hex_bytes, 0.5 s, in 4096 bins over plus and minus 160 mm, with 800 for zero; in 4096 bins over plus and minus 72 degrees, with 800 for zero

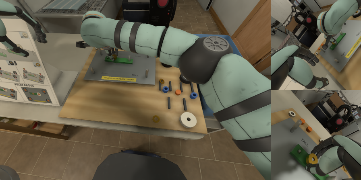R -116 334 397, 0 100 0, 14 0 99, 23, tips 13 21 104, 19 57 106, 4 57 106. L -259 150 228, 0 100 0, -29 0 -96, 42, tips 12 -12 104, 17 -66 105, 3 -67 105. Base. Head 7 42. Camera 393, -3 85 52, 100 3 0

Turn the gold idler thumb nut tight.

8008008008008008009CF8027C780280384C7FA7FF83C806800800800800800800794800800800800800800800800800800800800800800
